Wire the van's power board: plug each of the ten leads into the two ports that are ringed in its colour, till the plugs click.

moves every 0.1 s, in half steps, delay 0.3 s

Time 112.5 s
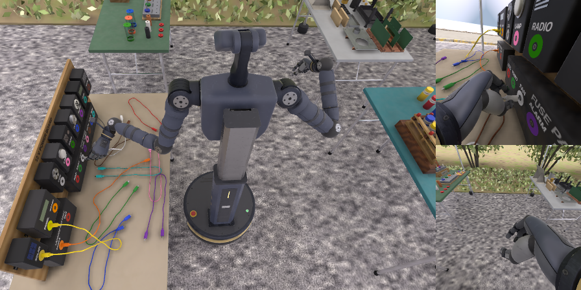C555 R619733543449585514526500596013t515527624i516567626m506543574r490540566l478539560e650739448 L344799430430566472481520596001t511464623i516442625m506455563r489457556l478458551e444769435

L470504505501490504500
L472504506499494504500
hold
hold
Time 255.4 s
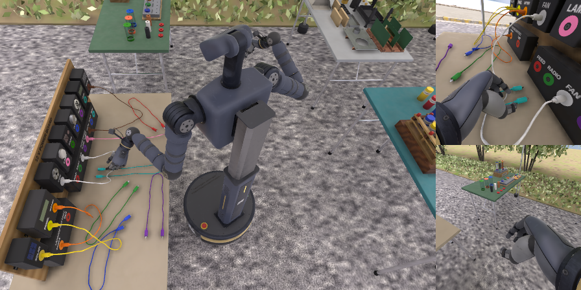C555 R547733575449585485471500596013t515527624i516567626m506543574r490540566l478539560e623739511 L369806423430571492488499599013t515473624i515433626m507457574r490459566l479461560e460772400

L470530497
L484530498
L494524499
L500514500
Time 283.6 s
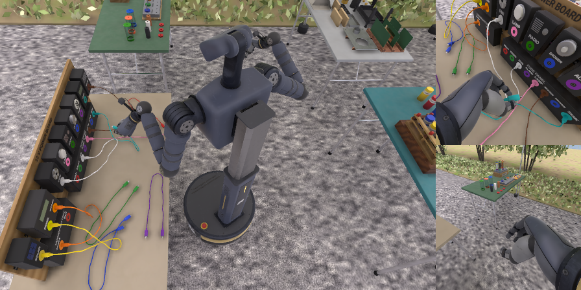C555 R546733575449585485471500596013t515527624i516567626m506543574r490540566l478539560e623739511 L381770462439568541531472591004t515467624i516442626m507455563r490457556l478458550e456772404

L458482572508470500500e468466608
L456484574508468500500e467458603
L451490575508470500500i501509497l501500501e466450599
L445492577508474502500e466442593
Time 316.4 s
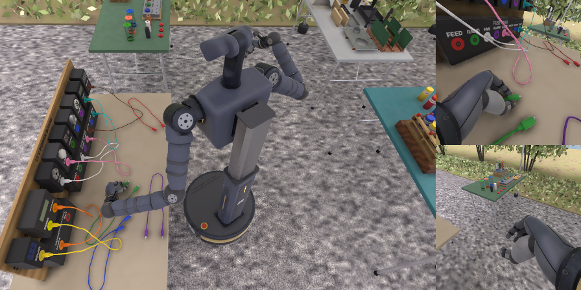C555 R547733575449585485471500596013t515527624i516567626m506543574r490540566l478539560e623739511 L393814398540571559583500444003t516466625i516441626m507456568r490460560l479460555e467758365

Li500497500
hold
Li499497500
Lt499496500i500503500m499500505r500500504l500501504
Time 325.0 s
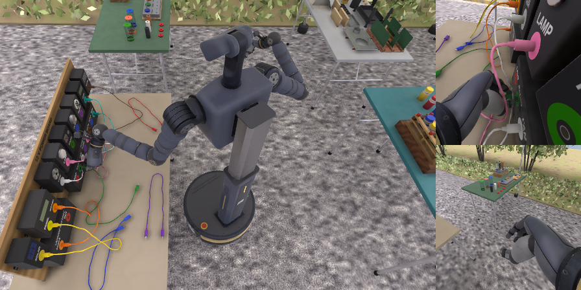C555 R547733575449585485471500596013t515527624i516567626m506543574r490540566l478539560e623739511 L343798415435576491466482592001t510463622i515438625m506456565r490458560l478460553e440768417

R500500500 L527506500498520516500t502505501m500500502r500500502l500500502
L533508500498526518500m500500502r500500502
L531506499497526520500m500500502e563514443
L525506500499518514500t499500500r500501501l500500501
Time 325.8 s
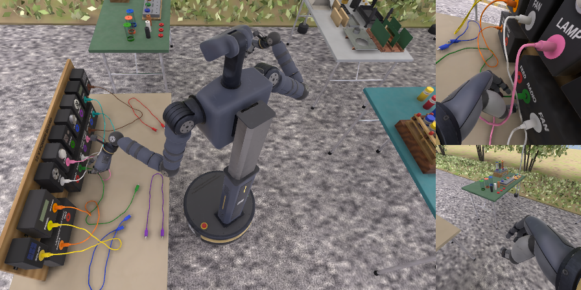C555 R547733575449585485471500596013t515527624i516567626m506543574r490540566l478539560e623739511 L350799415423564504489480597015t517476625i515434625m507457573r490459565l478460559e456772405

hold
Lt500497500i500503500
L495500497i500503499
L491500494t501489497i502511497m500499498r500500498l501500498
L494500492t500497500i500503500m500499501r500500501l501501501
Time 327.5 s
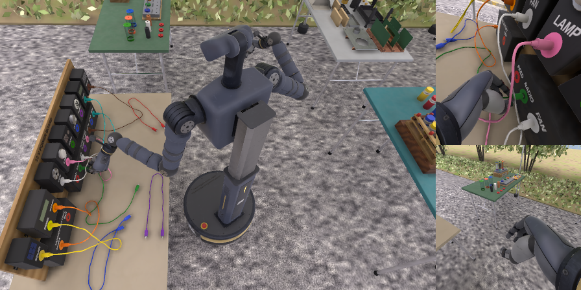C555 R547733575449585485471500596013t515527624i516567626m506543574r490540566l478539560e623739511 L348799415423564506490480597000t514460623i516443624m507456571r490460563l479461557e455772405

L464498506m500500497r500500497l500499498
hold
Lm500500497r499499498l500499498
hold
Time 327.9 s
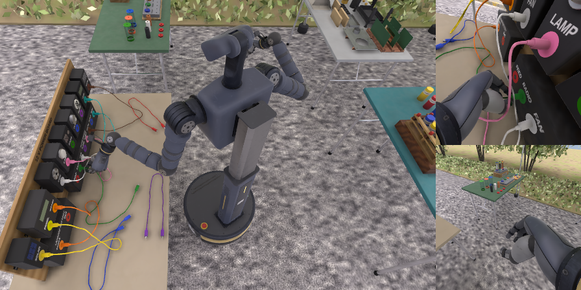C555 R547733575449585485471500596013t515527624i516567626m506543574r490540566l478539560e623739511 L347799415424564505490480597000t512459623i516443624m507456567r491460559l479461554e453772405

hold
L479500503m500499498r500499499l500499499
L491500502t506474488i505527487
L500502500t504483493i503519492m500500501r500500501l500500501
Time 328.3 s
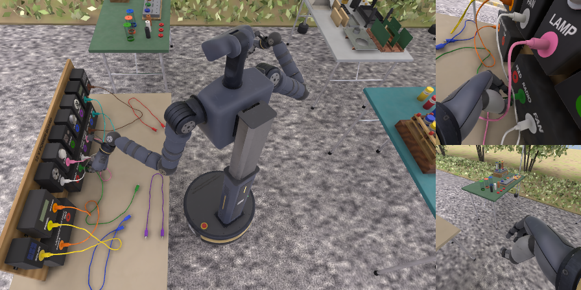C555 R548733575449585485471500596013t515527624i516567626m506543574r490540566l478539560e623739511 L347799415424565505489480597000t512460623i516443624m507456564r490459557l479460552e453772406

L506502499t502500499i500503499m500501505r500501504l500501503e509500488
R500500500 L508502502t501512501i499491501m499501507r500501508l501502507
Lt501513501i499489501m499501505l500501504
Lt500513501i499488501
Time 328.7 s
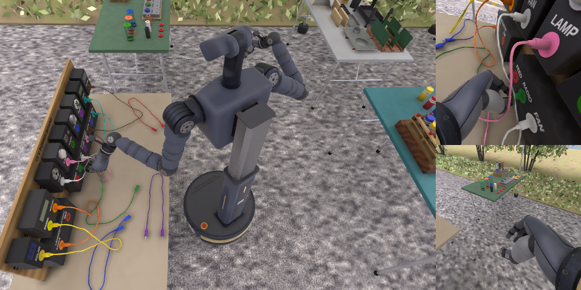C555 R546733575449585485471500596013t515527624i516567626m506543574r490540566l478539560e623739511 L347799415423563506491480598000t514460623i516444624m507455564r490459557l478459552e454772405

Lt500510500i499495500m500500502r500500502l500500502
R498500500 L500500498i500499500m500500502r500500502
L501500496m500500502
L509498498t500501500i500501500m500500502l501500501
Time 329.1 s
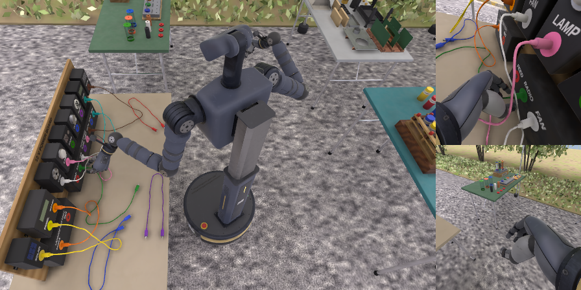C555 R547733575449585485471500596013t515527624i516567626m506543574r490540566l478539560e623739511 L348799415423563506491480598014t515474624i515432626m506456570r490460564l478461557e455772404

L522492503t501499500m500500502
L548480505t501497501m500500502
L571472503500502500500t500496500l500500501e555504476
L583468495502516499500m500500501e558490421
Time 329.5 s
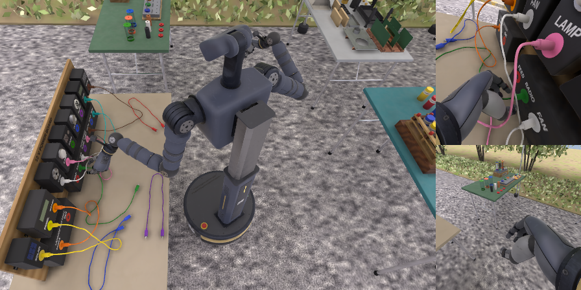C555 R546733575449585485471500596013t515527624i516567626m506543574r490540566l478539560e623739511 L349799415423563506491480598019t515478624i515432625m506456572r490460566l479461559e456772404

L581470486507532497500e551470370
L571478480512542493500t500499500e552456360
L558484479515548489500
L548486479519550488500e559442399
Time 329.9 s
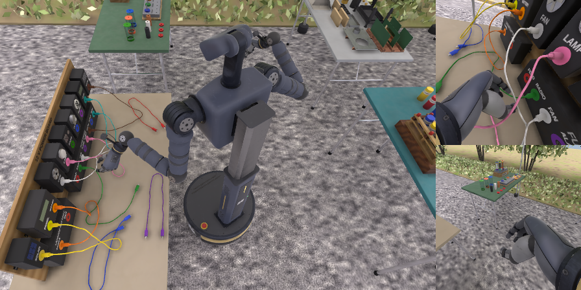C555 R546733575449585485471500596013t515527624i516567626m506543574r490540566l478539560e623739511 L364793415424563513499479598015t515474624i515433625m506457574r490460566l479461560e466772396

L542488479522550487500e548430400
L537490476521548482500e527416395
L531492474521548480500e507402395
L529496474519548480500e495398406
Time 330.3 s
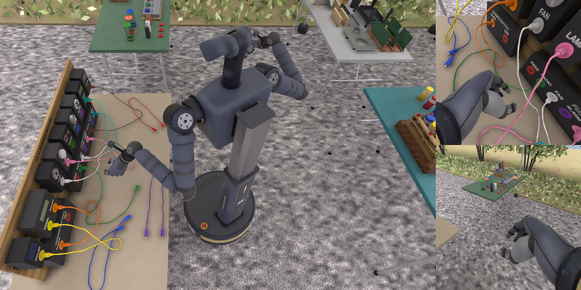C555 R546733575449585485471500596013t515527624i516567626m506543574r490540566l478539560e623739511 L377790412438565545529466590014t515473624i515433625m506457574r490460566l479461560e478762371

L527498473515550481500e493408426
L527498472510552484500e494424447
L527498472505552489500e495438462
L527500472499552496500e500456475
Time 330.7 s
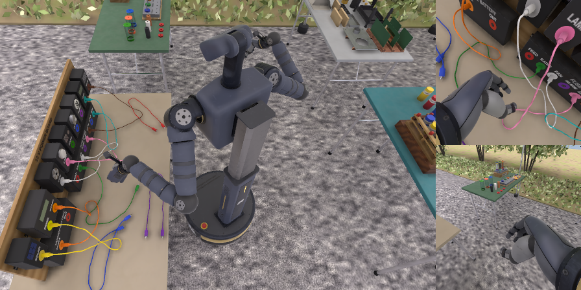C555 R546733574449585485471500596013t515527624i516567626m506543574r490540566l478539560e623739511 L385789408468564570552450569014t515473624i515433625m506457574r490460566l479461560e481742350

L527502472497554503500e511478490
L525504471495552513500e526502504
L526506469493550523500e538518515
R502500500 L527508472493546529500e547532526
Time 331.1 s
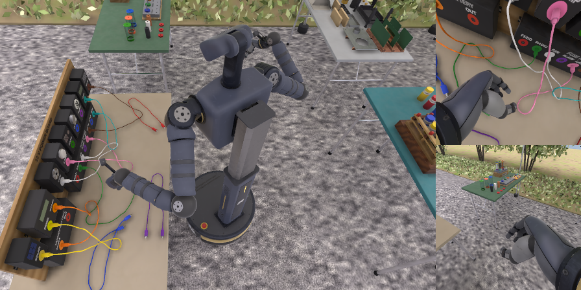C555 R546733575449585485471500596013t515527624i516567626m506543574r490540566l478539560e623739511 L392788402501563577570445545014t515473624i515433625m506457574r490460566l479461560e481729341

L525508471496544534500e551542537
L523510473499542537500e548544540
L523516471501542537500e537534534
L524522469506540536500
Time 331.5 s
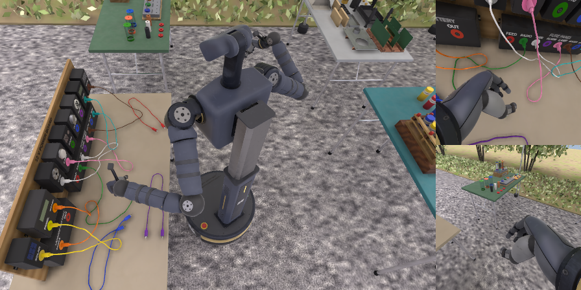C555 R546733575449585485471500596013t515527624i516567626m506543574r490540566l478539560e623739511 L397790396515568572588457522014t515473624i515433625m506457574r490460566l479461560e488732344

L525526465508538535500
L527540463507524530500
L528552468507512524500
L523550483
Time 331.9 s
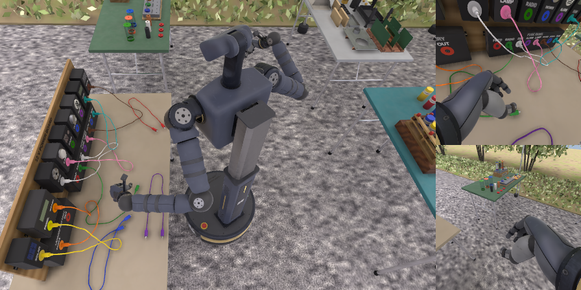C555 R547733575449585485471500596013t515527624i516567626m506543574r490540566l478539560e623739511 L403793389517571568598485490014t515473624i515433625m506457574r490460566l479461560e496739351

L511538496e500508508
L505524503500500500500e498498500
L501514502
hold
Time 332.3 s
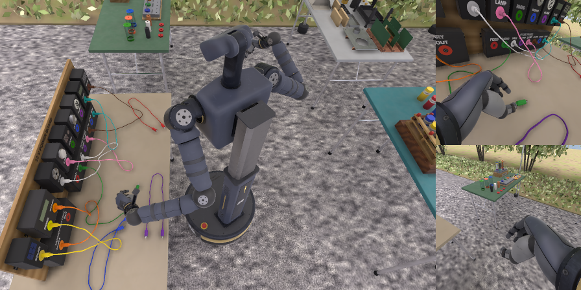C555 R547733575449585485471500596013t515527624i516567626m506543574r490540566l478539560e623739511 L408803384513570570598500482014t515473624i515433625m506457574r490460566l479461560e499746358

hold
hold
hold
L503502513
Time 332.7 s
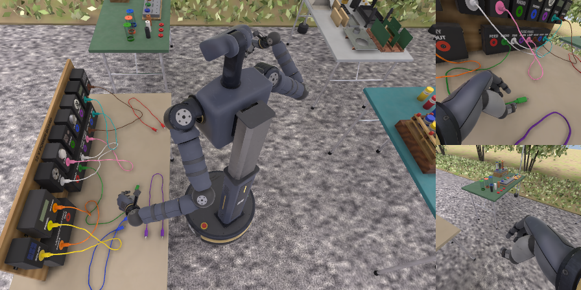C555 R547733575449585485471500596013t515527624i516567626m506543574r490540566l478539560e623739511 L408806384513570570598500482014t515473624i515433625m506457574r490460566l479461560e498746358

L506508526500498500500
L508516537
L510524537500498500500
L506528528
L504530517
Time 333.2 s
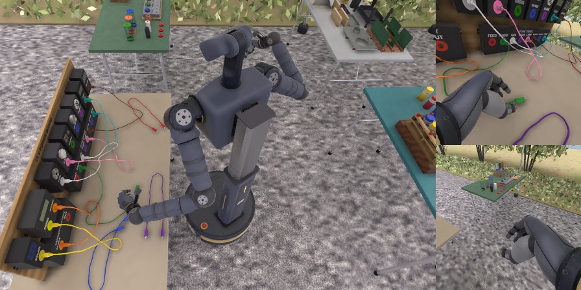C555 R547733575449585485471500596013t515527624i516567626m506543574r490540566l478539560e623739511 L409806387513570570598500482014t515473624i515433625m506457574r490460566l479461560e499747359

L501524506
L500516502
hold
hold
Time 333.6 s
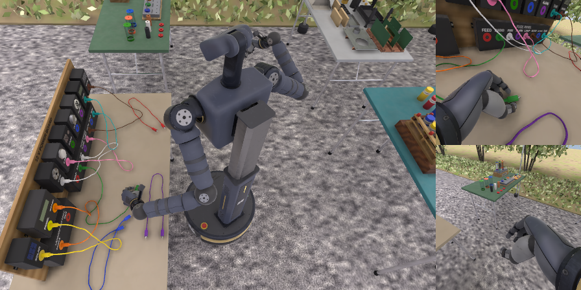C555 R547733575449585485471500596013t515527624i516567626m506543574r490540566l478539560e623739511 L410811392512570570599500483014t515473624i515433625m506457574r490460566l479461560e500750363

Lt499496500i500504500
Li500505500
Lt499495500i500505500
Lt499496500i500505500
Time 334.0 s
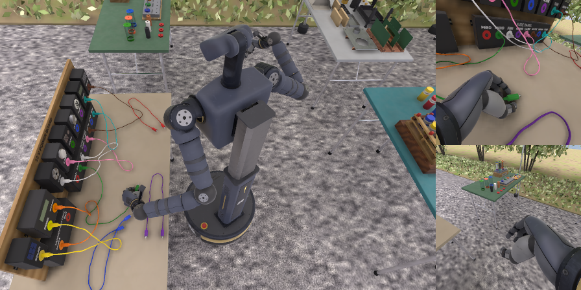C555 R547733575449585485471500596013t515527624i516567626m506543574r490540566l478539560e623739511 L410814393512570570599500483014t516473624i515433625m506457574r490460566l479461560e500751364

Lt499496500i500506500
Lt499496500i500506500
Lt499495500i501506500
Lt500496499i501505499
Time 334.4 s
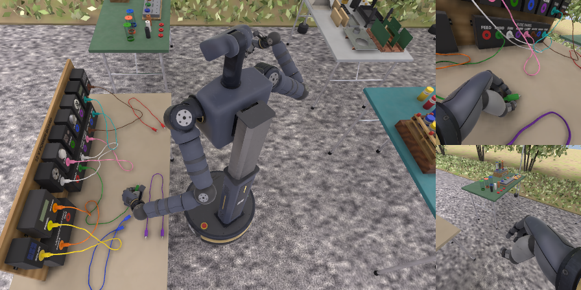C555 R547733575449585485471500596013t515527624i516567626m506543574r490540566l478539560e623739511 L410814393512570570599500483007t516469624i515437626m506457574r490460566l479461560e500751364

Lt500490497i502510496m500500498r500500498l500500498
Lt500485494i502516493m500500497r500500497l501500497
Lt500484494m500500497
Lt500483494i503516494m500500497r500500497l501499497
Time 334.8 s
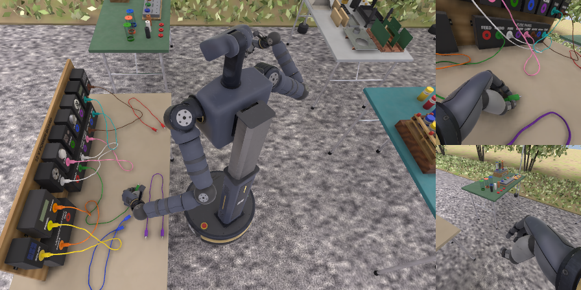C555 R547733575449585485471500596013t515527624i516567626m506543574r490540566l478539560e623739511 L410814393512570570599500483004t516467625i516441627m506457574r490460566l479461560e500751364

Lt500486496i502514496m500500497r500500497
Lt500484495i502515495m500500497l500500498
Lt500483495i502516494m500500497r500500497l500500498
L500500500i503516494m500500497l500500498
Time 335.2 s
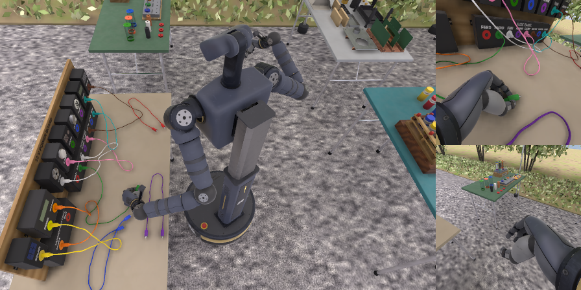C555 R547733575449585485471500596013t515527624i516567626m506543574r490540566l478539560e623739511 L410814393512570570599500483002t516467624i516442625m506456571r490460563l479461557e500751364

L500490502m500500497r500499497l500499498
L498478508t500486495i502514495m500500497l500499498
L495458530t500491497i501509497m500500497r500499498l500499498
L489442553498502500500t501492498i501507498m500499498r500499499
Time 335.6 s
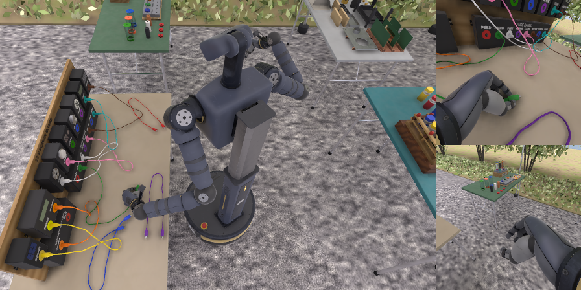C555 R547733575449585485471500596013t515527624i516567626m506543574r490540566l478539560e623739511 L410814393512570570599500483002t516467625i516442626m506456567r490460560l479460554e500751363

L484436574496500499500
L478436585494498499500t501490497i501508497r499498499
L472438592492498500500t501491497r499499500
L466440593488500499500t501490497i501510497
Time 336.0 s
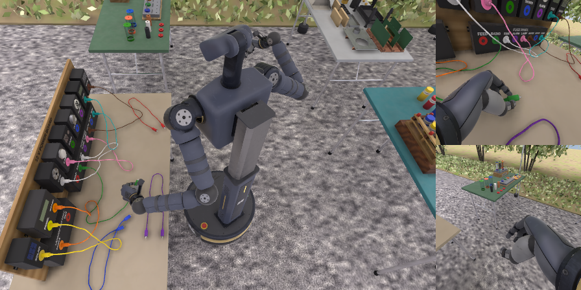C555 R547733575449585485471500596013t515527624i516567626m506543574r490540566l478539560e623739511 L409806399513571569598499483003t515467625i516442626m507456564r490459557l478459552e502748362

L458440591486498497500i501509497e438526500
L452442583485492494500t501489497i502511496r500499499
L450450564489474493500t501491498i501509497e440544529
L452460548493456494500t502489497i502511497e460548546
